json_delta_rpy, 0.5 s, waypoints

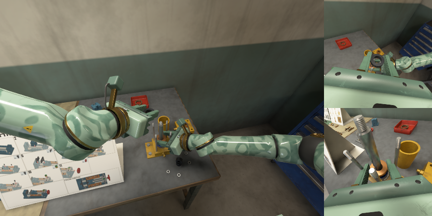R 479 -95 92, 61 62 -49, 71 -70 0, 48. L 426 -45 325, 62 -62 -48, -71 -70 0, 36. Base. Head -13 44. Camera 127 -18 621, 71 -16 -69, -22 -98 0

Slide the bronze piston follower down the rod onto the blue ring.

{"right": {"position": {"x": 0.0, "y": 0.0, "z": -14.0}, "rotation": {"roll": 0.0, "pitch": 0.0, "yaw": -0.1}, "grip": 0.34}, "left": {"position": {"x": 0.1, "y": 0.1, "z": -0.1}, "rotation": {"roll": 0.1, "pitch": 0.3, "yaw": 0.0}, "grip": 0.00}, "base": {"forward": -0.3, "left": 0.1, "turn_left": 0.0}, "head": {"pan": -0.3, "tilt": 0.0}}
